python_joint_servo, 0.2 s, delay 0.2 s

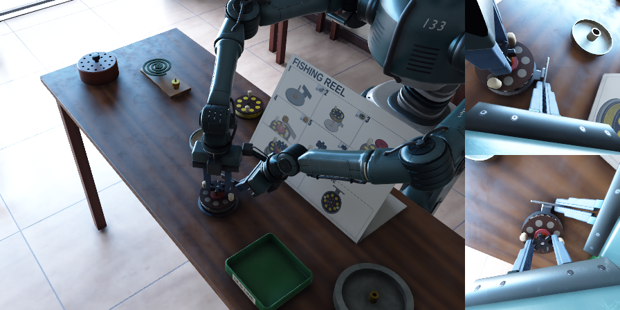R joints 86 19 -108 65 -85 71 1, 564 -126 69, 0 0 -100, -69 72 0, 37. L joints 77 8 -113 78 -109 24 -166, 488 -123 20, 24 -59 -77, -93 -37 0, 3. Torso joints 441. Base. Camera 1029 544 949, -44 -58 -69, -80 60 0
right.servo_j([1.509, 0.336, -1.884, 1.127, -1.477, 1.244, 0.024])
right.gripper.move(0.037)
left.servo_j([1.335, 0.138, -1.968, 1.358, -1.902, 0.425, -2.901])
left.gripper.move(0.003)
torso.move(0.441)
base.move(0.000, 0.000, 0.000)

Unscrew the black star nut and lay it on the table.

right.servo_j([1.495, 0.342, -1.857, 1.136, -1.510, 1.258, -0.867])
right.gripper.move(0.027)
left.servo_j([1.338, 0.136, -1.969, 1.356, -1.882, 0.425, -2.917])
left.gripper.move(0.000)
